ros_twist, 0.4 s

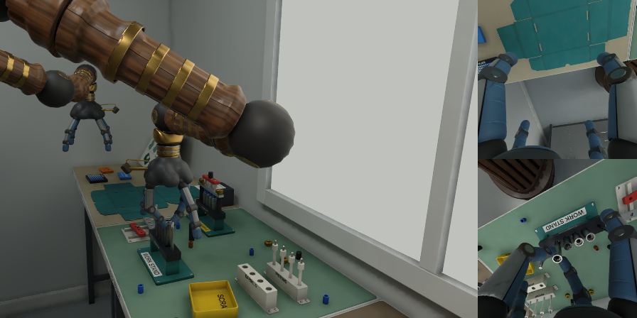R 521 -212 144, 0 -1 -100, 97 -24 0, 13, tips 0 -17 178, 115 0 177, 0 16 178, -115 0 177. L 823 446 240, 0 0 -100, 0 -100 0, 195, tips 0 110 179, 110 0 179, 0 -110 179, -110 0 179. Camera -233 -817 520, 87 46 -20, 47 -88 4

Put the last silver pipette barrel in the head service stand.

right_twist: {linear: {x: 0.001, y: 0.000, z: -0.073}, angular: {x: 0.00, y: 0.00, z: 0.00}}
right_gripper: {position: 0.000}
right_thumb: {thumb_x: 0.000, thumb_y: 0.000, thumb_z: 0.000}
right_index: {index_x: 0.000, index_y: 0.000, index_z: 0.000}
right_middle: {middle_x: 0.000, middle_y: 0.000, middle_z: 0.000}
right_ring: {ring_x: 0.000, ring_y: 0.000, ring_z: 0.000}
left_twist: {linear: {x: 0.000, y: 0.000, z: 0.000}, angular: {x: 0.00, y: 0.00, z: 0.00}}
left_gripper: {position: 0.195}
left_thumb: {thumb_x: 0.000, thumb_y: 0.000, thumb_z: 0.000}
left_index: {index_x: 0.000, index_y: 0.000, index_z: 0.000}
left_middle: {middle_x: 0.000, middle_y: 0.000, middle_z: 0.000}
left_ring: {ring_x: 0.000, ring_y: 0.000, ring_z: 0.000}
